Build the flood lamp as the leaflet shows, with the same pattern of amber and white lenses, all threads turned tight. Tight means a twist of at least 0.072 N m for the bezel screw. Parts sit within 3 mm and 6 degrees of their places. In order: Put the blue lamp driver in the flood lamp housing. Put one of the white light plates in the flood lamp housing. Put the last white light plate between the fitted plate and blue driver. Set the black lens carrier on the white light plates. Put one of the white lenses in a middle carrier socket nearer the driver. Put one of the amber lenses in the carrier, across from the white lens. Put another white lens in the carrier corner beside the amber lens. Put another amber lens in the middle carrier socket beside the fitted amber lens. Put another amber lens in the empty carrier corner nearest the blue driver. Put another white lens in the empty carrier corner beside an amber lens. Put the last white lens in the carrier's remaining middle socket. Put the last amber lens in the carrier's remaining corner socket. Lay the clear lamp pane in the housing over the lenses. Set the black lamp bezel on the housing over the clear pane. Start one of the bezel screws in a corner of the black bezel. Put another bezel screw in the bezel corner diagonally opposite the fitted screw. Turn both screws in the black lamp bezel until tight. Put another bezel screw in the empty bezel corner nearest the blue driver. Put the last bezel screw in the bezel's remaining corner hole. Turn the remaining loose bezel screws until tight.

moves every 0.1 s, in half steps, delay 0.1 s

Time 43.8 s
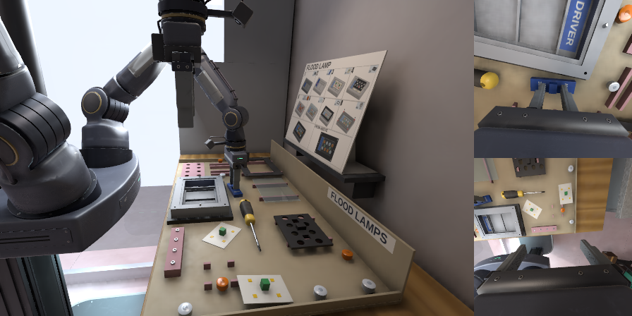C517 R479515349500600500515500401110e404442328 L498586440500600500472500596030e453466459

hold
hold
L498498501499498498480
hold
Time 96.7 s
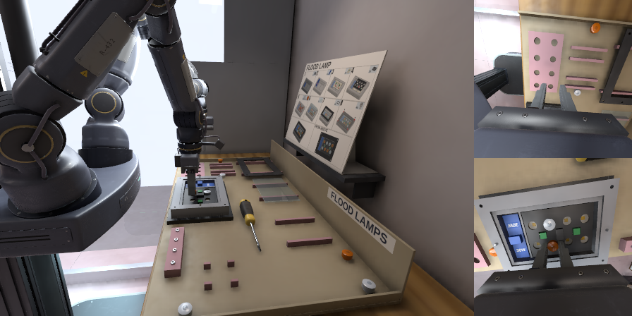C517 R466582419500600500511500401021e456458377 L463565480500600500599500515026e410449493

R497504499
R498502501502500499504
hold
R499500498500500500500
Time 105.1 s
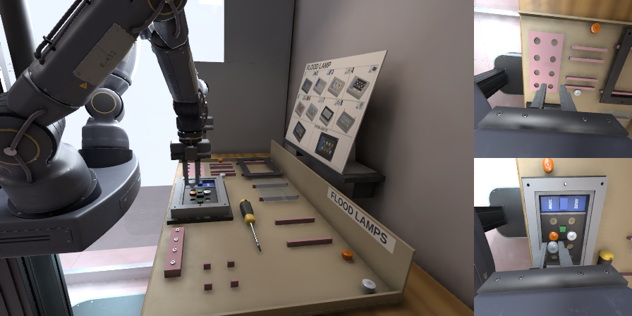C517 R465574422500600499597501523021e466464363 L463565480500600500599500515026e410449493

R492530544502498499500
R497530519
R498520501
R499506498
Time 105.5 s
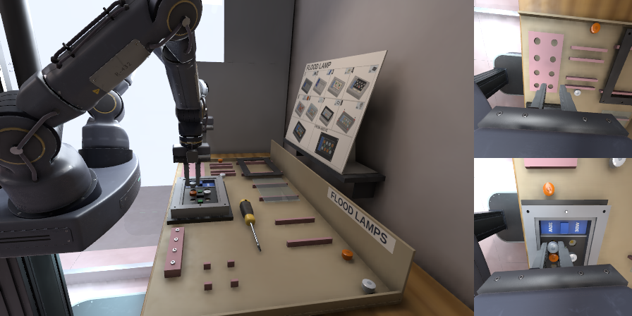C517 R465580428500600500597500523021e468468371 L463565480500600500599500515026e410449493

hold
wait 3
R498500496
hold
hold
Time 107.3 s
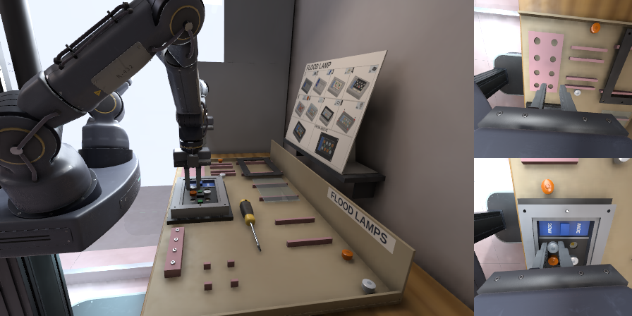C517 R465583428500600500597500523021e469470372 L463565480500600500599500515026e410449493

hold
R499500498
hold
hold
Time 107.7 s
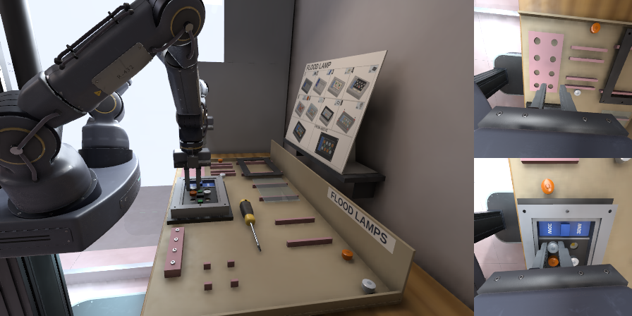C517 R465583428500600500597500524025e469470372 L463565480500600500599500515026e410449493

hold
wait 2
R497480499
R502460495500502500507
R524448479501512497500
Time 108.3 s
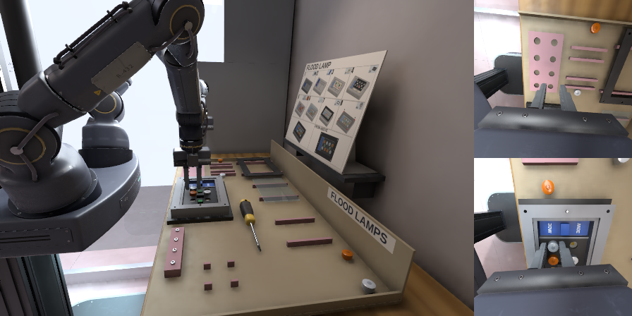C517 R465579428500600500597500523025e468468370 L463565480500600500599500515026e410449493

R547448461501524497500
R570466445501536497500
R584490435501544497500
R590504431502546495500
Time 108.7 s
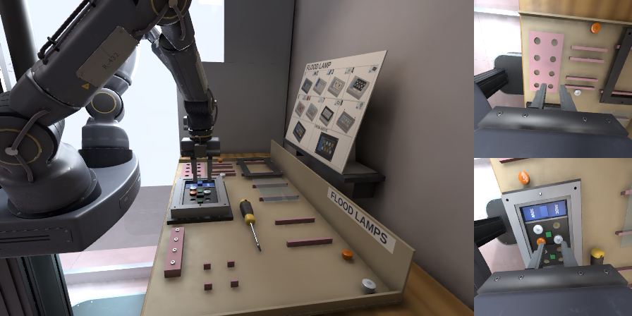C517 R481573416502600500600498496032e465464359 L463565480500600500599500515026e410449493

R592506430502546495500
R590506431502546495500
R594508429502548495500e509512459
R591508432504548494500e511516463
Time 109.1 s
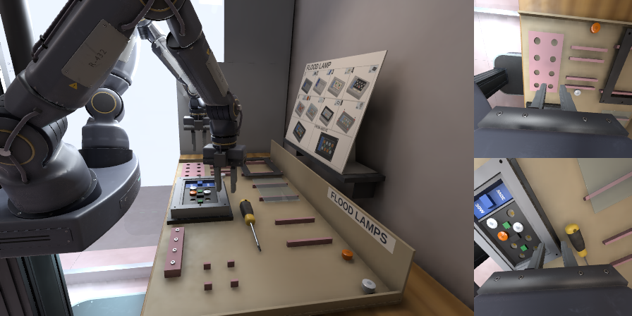C517 R497574403505600501594495467032e466465350 L463565480500600500599500515026e410449493

R591508432504546494500
R592506430504546494500
R589506431504546494500
R591506432505546496500
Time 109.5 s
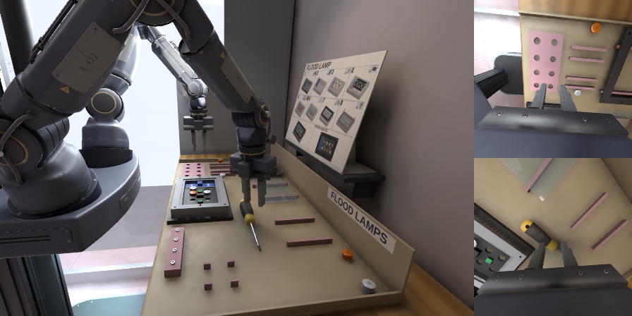C517 R516576389509600501578494438032e468468344 L463565480500600500599500515026e410449493

R591506432507546495500
R590508431507546495500
R590506431507546495500
R591506432507546495500
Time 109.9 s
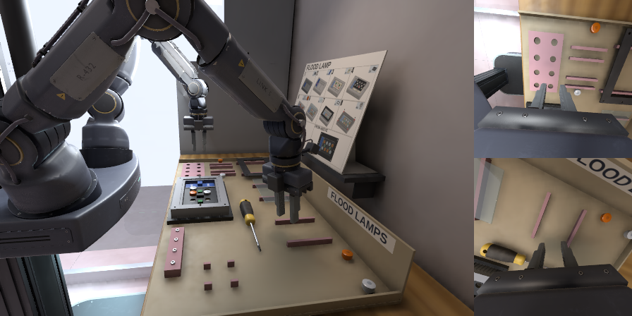C517 R535578375512599503553496416032e472475340 L463565480500600500599500515026e410449493

R591508432507546495500
R586508436507544495500
R578510442507540495500
R557512455505530496500
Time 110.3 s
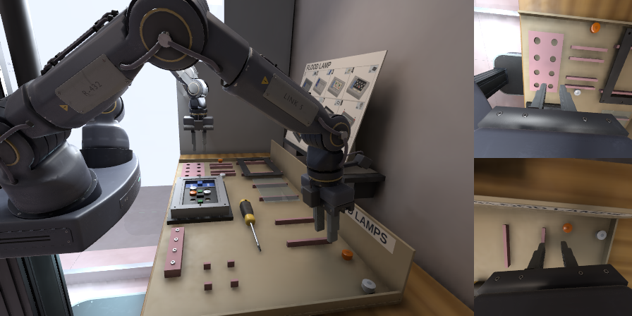C517 R553580361516599503524499403032e478485338 L463565480500600500599500515026e410449493

R534516473503518497500
R514510488
R503504497500504500500
hold
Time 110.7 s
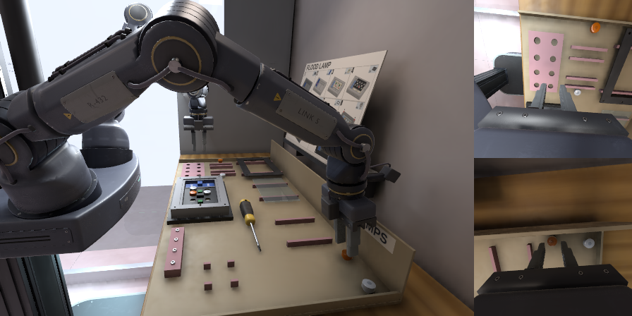C517 R558582357517599503516500401032e480489338 L463564480500600500599500515026e410449493

hold
hold
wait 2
R497496503
hold
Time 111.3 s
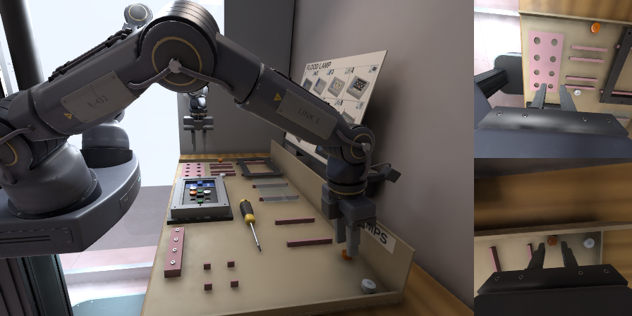C517 R558582358517599503515500401032e480489338 L463565480500600500599500515026e410449493

R498498501
hold
hold
R497504499
R496508500
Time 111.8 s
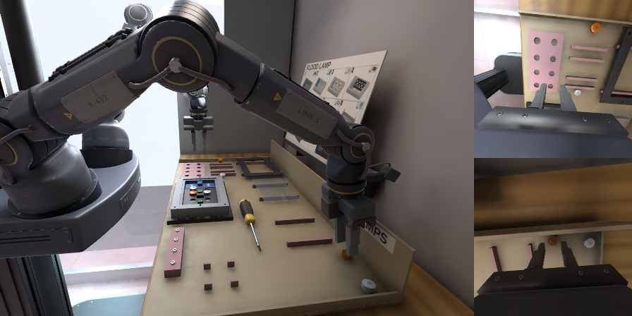C517 R558583358517599503515500401032e480489338 L463565480500600500599500515026e410449493

R496516500
R497518499
R500518500
R500512500
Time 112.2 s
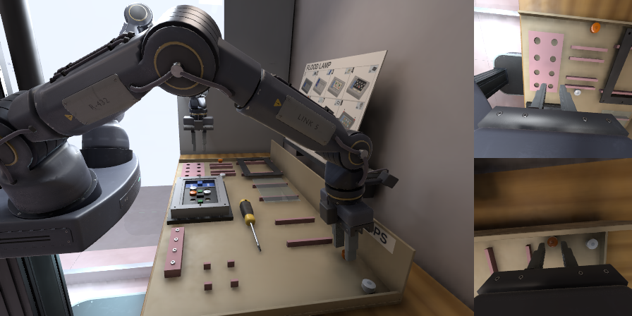C517 R558586358517599503515500401032e481491338 L463565480500600500599500515026e410449493

hold
R499500498
R499498498501498497486
hold
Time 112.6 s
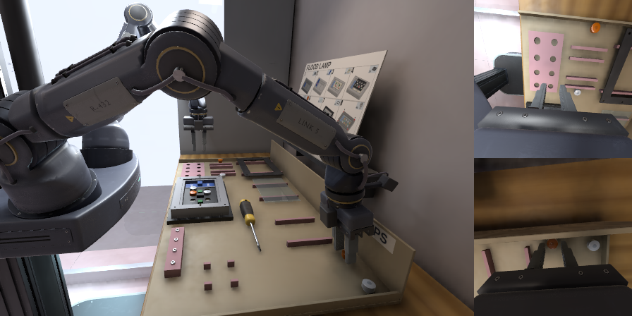C517 R558587358517598503516500401032e481492338 L463565480500600500599500515026e410449493

R498498501500500500500
hold
hold
hold
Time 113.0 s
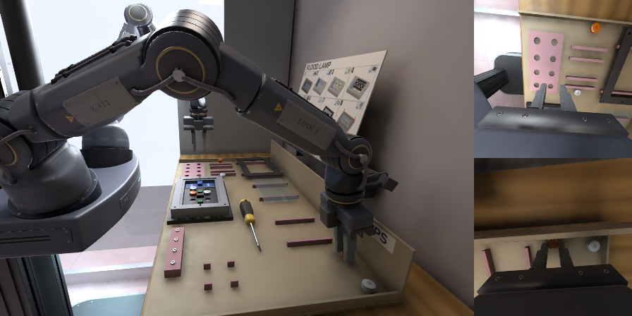C517 R558587358517598503516500401021e481492338 L463565480500600500599500515026e410449493

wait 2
R497482499
R496466500e493486492
R484446509500498500500
R466440518500496500500
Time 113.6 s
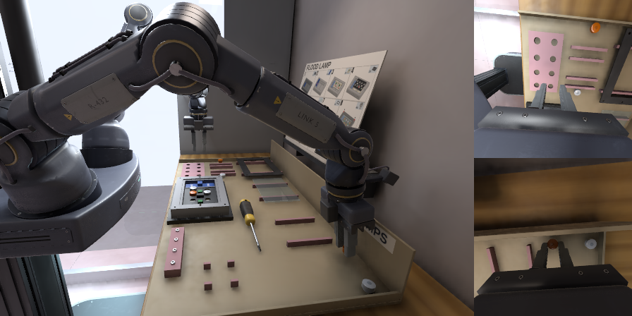C517 R557581358517598503516500401021e479488337 L463564480500600500599500515026e410449493

R440448533500492500500
R415470546500488500500
R400486552501486502500
R399494554501486502500
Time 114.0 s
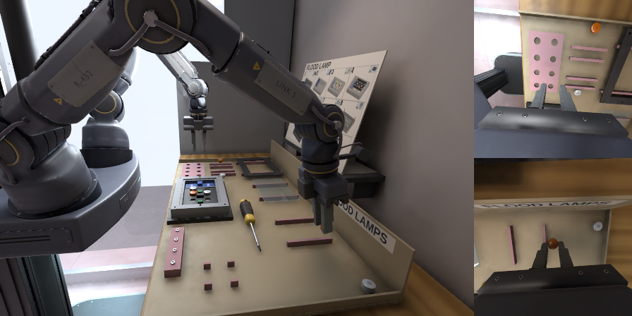C517 R542574367517598504524500403021e471474337 L463565480500600500599500515026e410449493

R397498555501488502500
R400498556500488500500
R399496554500486500500
R399496554501486502500
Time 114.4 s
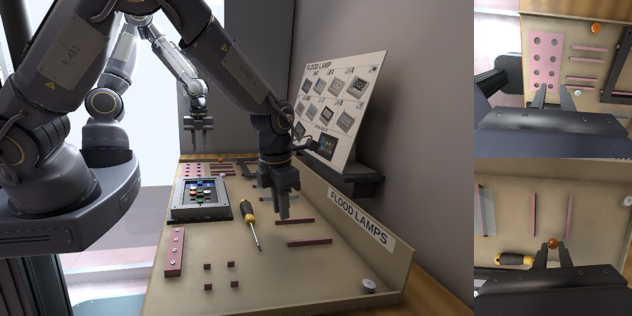C517 R521574379517598506532500405021e464464341 L463565480500600500599500515026e410449493

R397496555501486502500e473468518
R399496554500486500500e474472521
R397498555500486500500
R399498554500488500500
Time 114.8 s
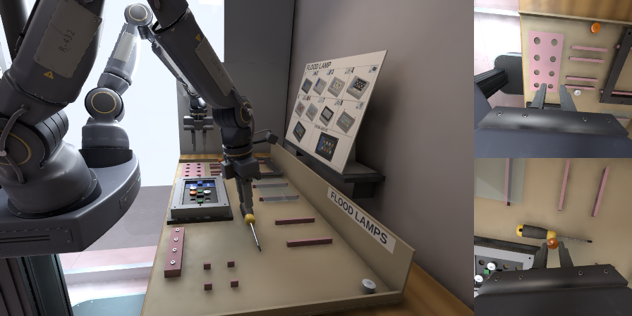C517 R498573392516598508543500410021e458457346 L463565480500600500599500515026e410449493

R399498554501488502500
R401496554501486502500
R401498554500486500500
R401500554500486500500
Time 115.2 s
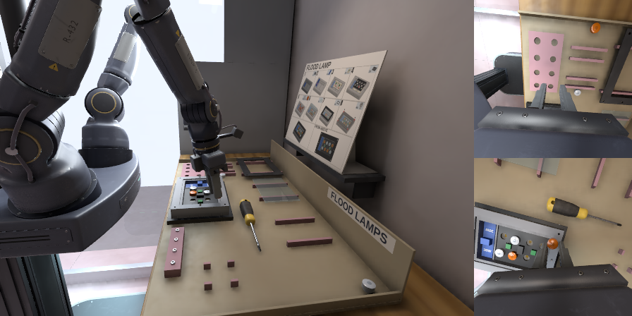C517 R478573404515598509551500414021e452452355 L463565480500600500599500515026e410449493

R414510544500490500500
R432522534500492500500
R457530522500494500500
R482530509
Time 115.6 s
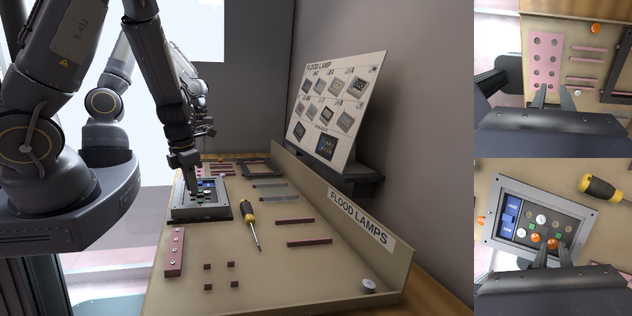C517 R466577410515598509555500417021e449451367 L463565480500600500599500515026e410449493

R496520500
hold
hold
hold
hold
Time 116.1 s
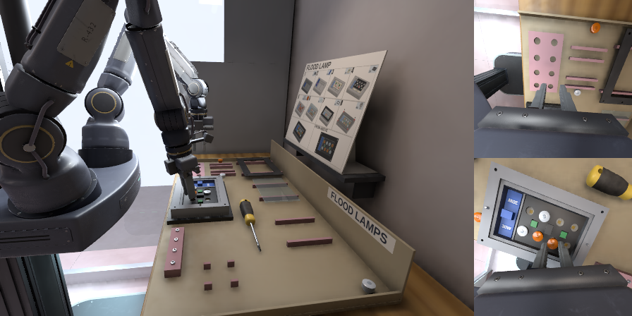C517 R466579410515598510556500417021e449452370 L463565480500600500599500515026e410449493

hold
R501500497
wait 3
R497500499
R497504499
R497508499
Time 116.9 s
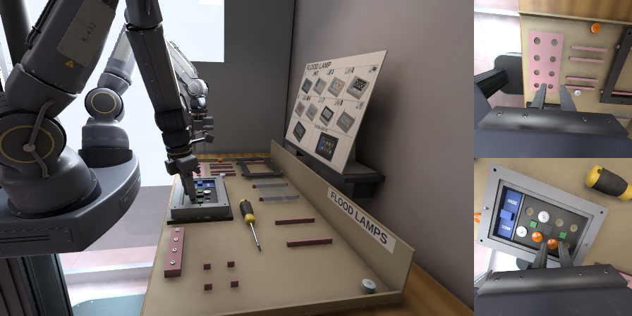C517 R466580410515598510556500417021e450452371 L463565480500600500599500515026e410449493

R499510498
R499510498
R497508499
R497506499
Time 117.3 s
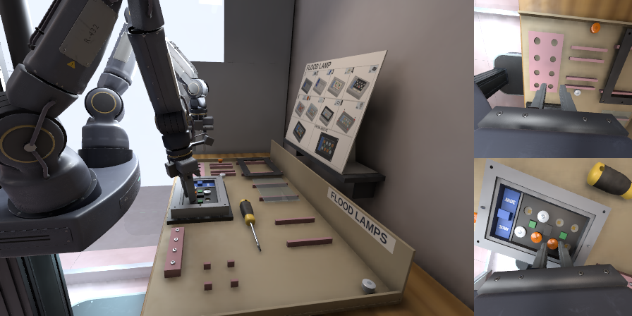C517 R466582410515598510556500417021e450453373 L463565480500600500599500515026e410449493

R499504498
R499502498500500500510
R499502498500500500504
hold
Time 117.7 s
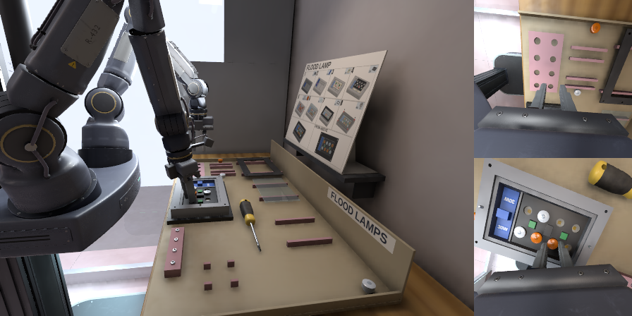C517 R466582410515598510556500417021e450453374 L463565480500600500599500515026e410449493

hold
hold
hold
hold
hold
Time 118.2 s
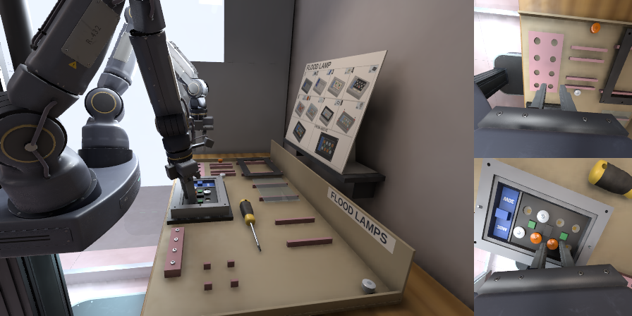C517 R466583410515598510556500417025e450453374 L463565480500600500599500515026e410449493

R497482499 L498494490
R500464494 L495492478500500500506
R502450473499500503500 L491508458
R507444449498500505500 L490532439
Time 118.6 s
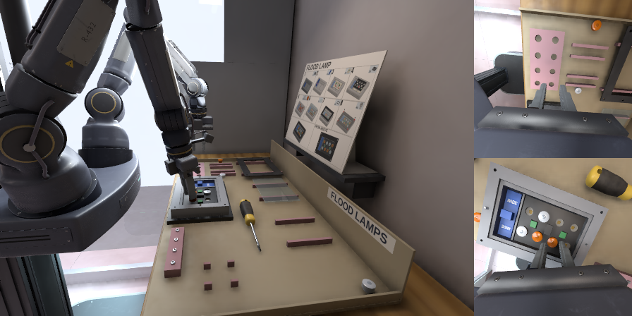C517 R466577408514599509556500417025e449451366 L462564476500600500599500515027e411449492

R512452424496500506500 L489550425
R516466407495500509500 L488556423
R515476401495500509500 L487554427
R517478398495500509500 L489550437e568522472
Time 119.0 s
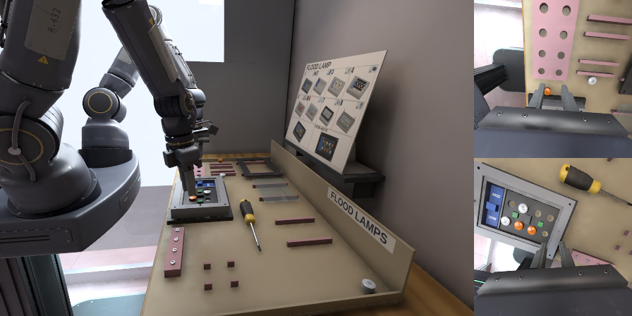C517 R469569391509599507556501417025e444448345 L460576461500600500599500515032e425452488

R515478394494500507500 L490542454
R517478398492500507500 L494530474500498500500
R515480405492500507500
R513486417494500507500 L498504496
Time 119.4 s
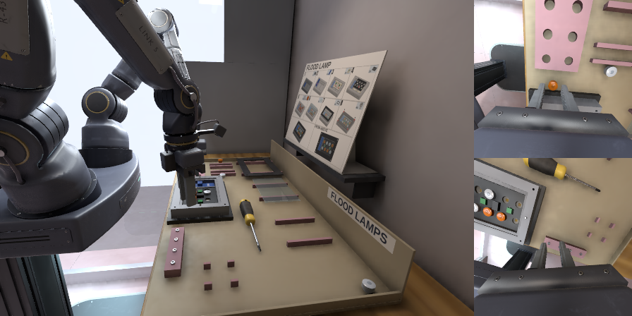C517 R473564368502600502555500417025e435447332 L459582455500600500599500516032e434455483

R509496438496500506500 L498500501
R506502461
R503504481
hold
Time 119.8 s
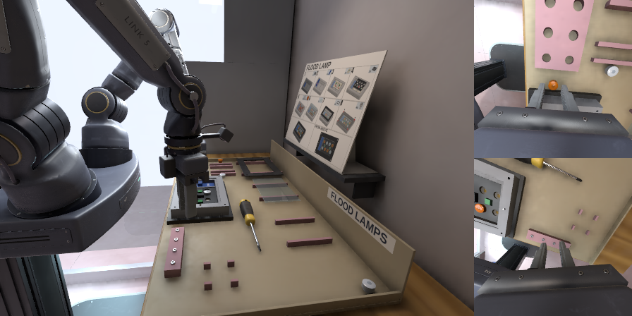C517 R474564360500600501555501417025e433447329 L459583454500600500599500516032e434455483

hold
hold
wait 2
R497500503
hold
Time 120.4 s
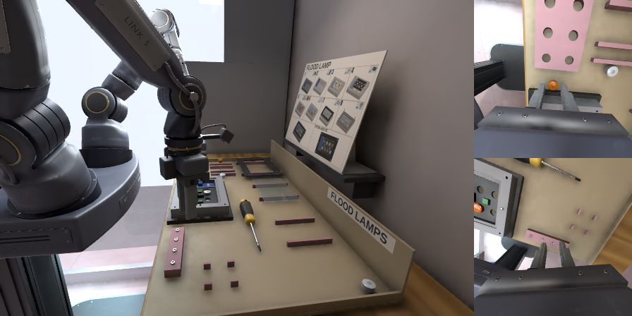C517 R474565360500600501555500417025e433447329 L459582455500600500599500516032e434455483

hold
hold
L498504501
L498510501
L498516501
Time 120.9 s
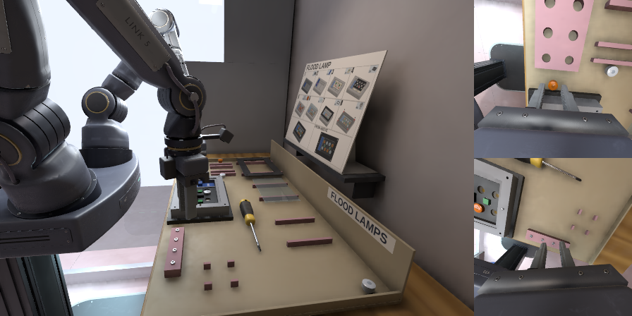C517 R474565361500600501555500417025e433447330 L459583455500600500599500516032e435456483

L500518500
L500516500
L498512501
hold
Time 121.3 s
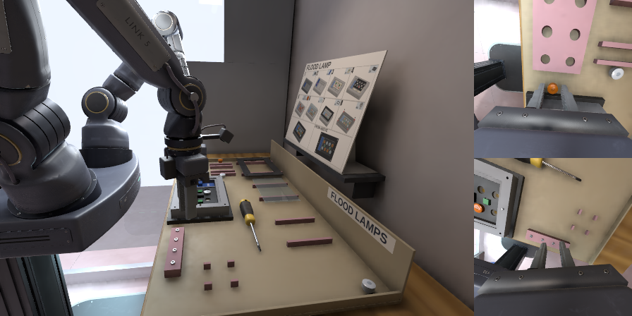C517 R474565361500600501555500417025e433447330 L459587455500600500599500516032e438458482

hold
hold
L498500501499500498486
hold
hold
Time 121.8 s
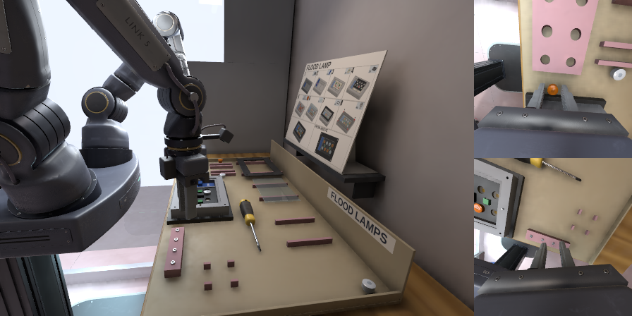C517 R474565361500600501555500417025e433447330 L459587455500600500599500516032e438458481

hold
hold
hold
hold
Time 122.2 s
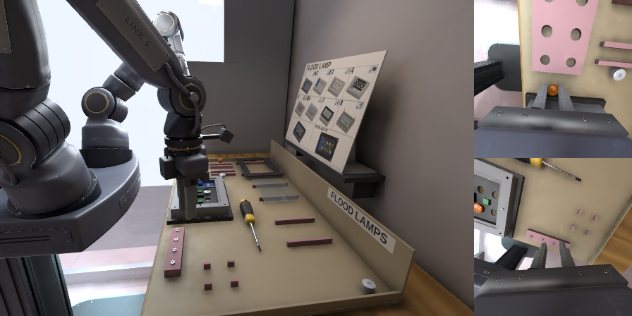C517 R474565361500600501555500417025e433447330 L459587455500600499599500516021e438458481

hold
L497484499
L499464498
L499438498
L505426491
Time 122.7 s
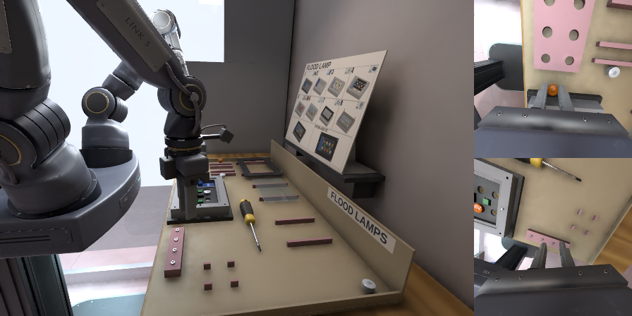C517 R474565361500600501555500417025e433447330 L459581454501600500599500516021e432454484

L523430467
L542448439
L555482419
L559510413500502500500
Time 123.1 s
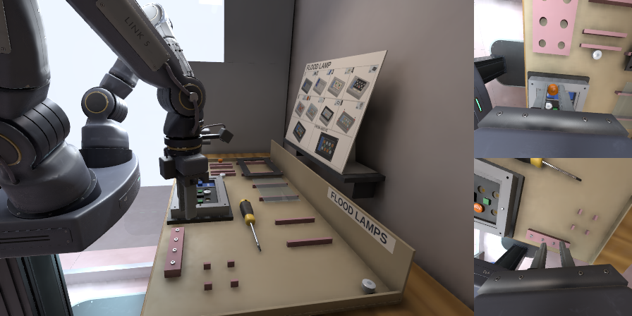C517 R474565361500600501555500417025e433447330 L466570444500600500599500516021e431452481

L554530420
L541536438
L525538462
L511532485
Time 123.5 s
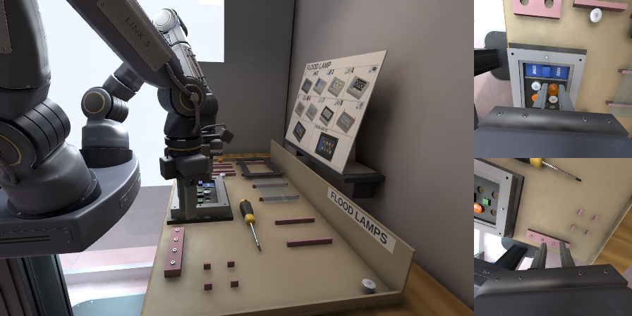C517 R474565360500600501555500417025e433447330 L475577430500600500599500515021e444459471

L501520497
hold
hold
hold
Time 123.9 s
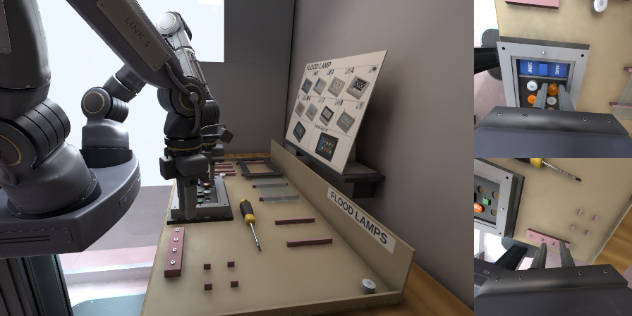C517 R474565360500600501555500417025e433447330 L476580430500600500599500515021e446461470

hold
hold
hold
L499498503
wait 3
L498502501
L498506501
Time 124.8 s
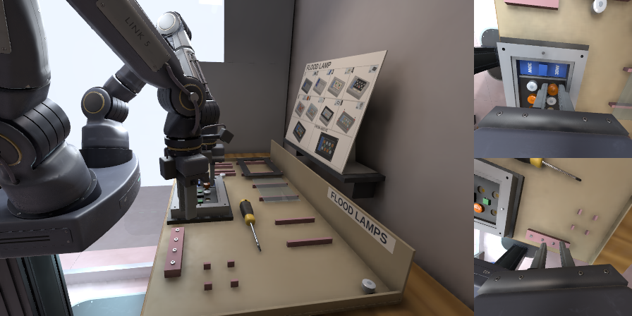C517 R474565360500600501555500417025e433447330 L476580430501600500599500515021e446461470

L498508501
L498508501
L498508501
L498508501
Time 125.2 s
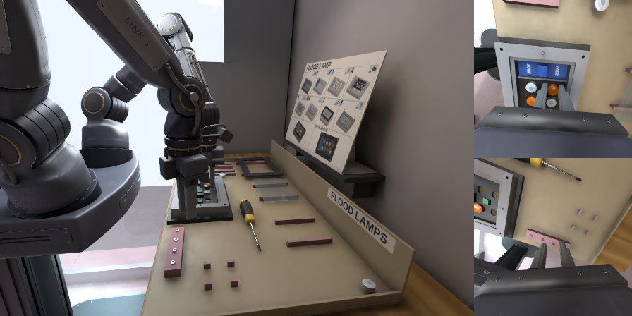C517 R474565360500600501555500417025e433447330 L476582430500600500599500515021e447462470

L498506501
L498504501
L498502501500500500504
hold
hold
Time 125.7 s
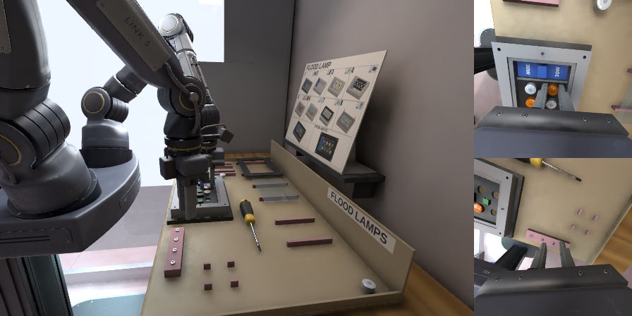C517 R474565360500600501555500417025e433447330 L476583430500600500599500515021e448462469

hold
hold
hold
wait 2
L498480501
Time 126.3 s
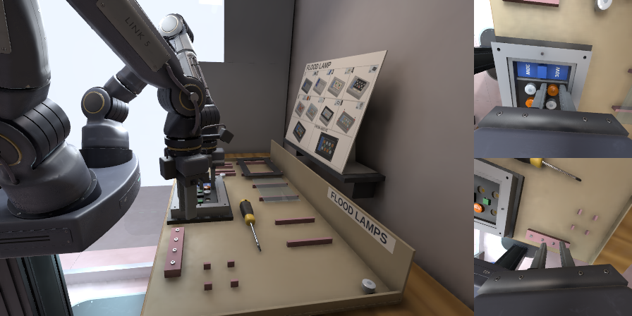C517 R474565360500600501555500417025e433447330 L476583430500600500599500515025e448462469

L500462504500500500507
L505448528
L512450556
L519470583
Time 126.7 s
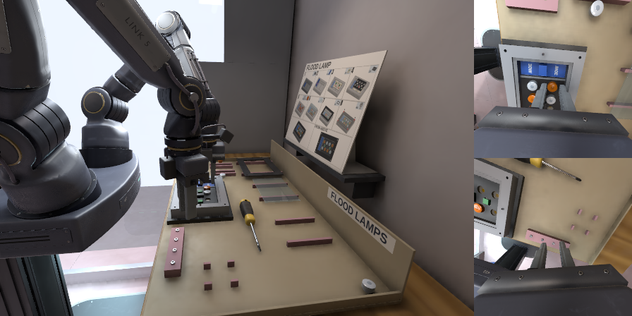C517 R474565360500600501555500417025e433447330 L477575434500600500599500515025e441458475

R498498501 L523494599
L525510604
L526514606
L524522600500498500500
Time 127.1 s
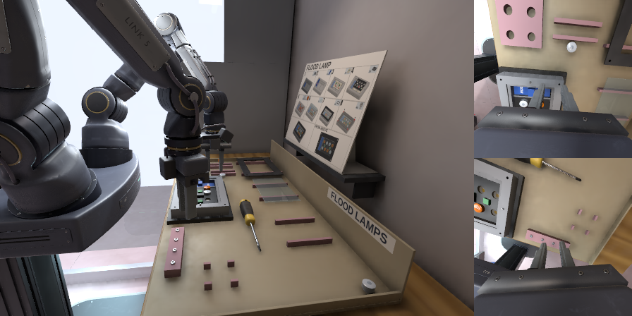C517 R474565360500600501555500417025e433447329 L482574453500600499599500515032e438460487

L521528589
L512534556
L504532526502500499500
L500520506
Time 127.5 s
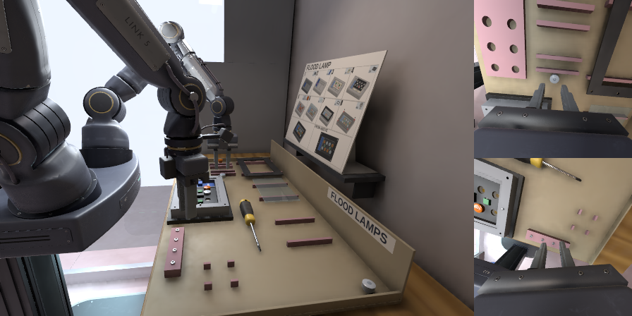C517 R474565361500600501555500417025e433447330 L486581469500600499599500516032e439464493

L501506502
hold
hold
L497504499
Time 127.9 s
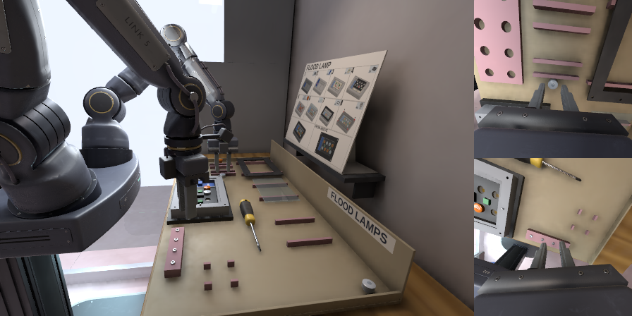C517 R474565361500600501555500417025e433447330 L487582469500600500599500516032e440465492

L497510499
L497516499
L500518500
L500516500
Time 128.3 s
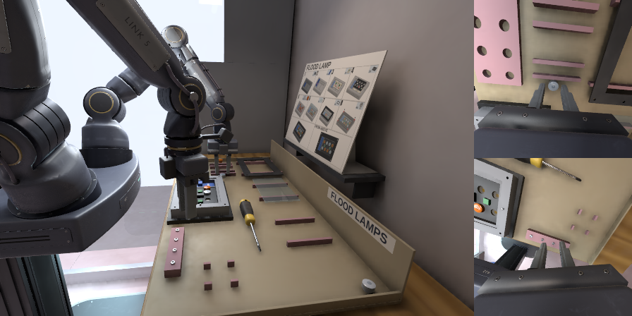C517 R474565361500600501555500417025e433447330 L486586469500600500599500516032e442467492

L498512501
hold
L497502499
hold
